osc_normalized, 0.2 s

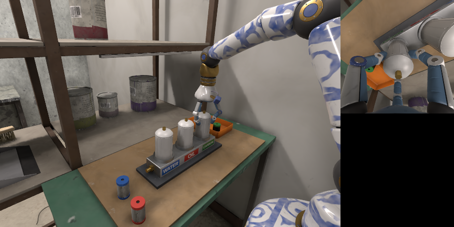R 525 -153 149, 0 0 -100, 88 47 0, 52, tips 0 -33 146, 32 17 146, -28 18 146. Base. Camera 151 445 460, 64 -67 -38, -72 -70 3

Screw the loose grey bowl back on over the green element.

[-0.008, 0.001, -0.001, 0.001, 0.004, -0.670, 0.47, 0.000, 0.000, 0.000, 0.000, 0.000, 0.000, -0.005, 0.001, 0.007, 0.000, 0.000, 0.000]
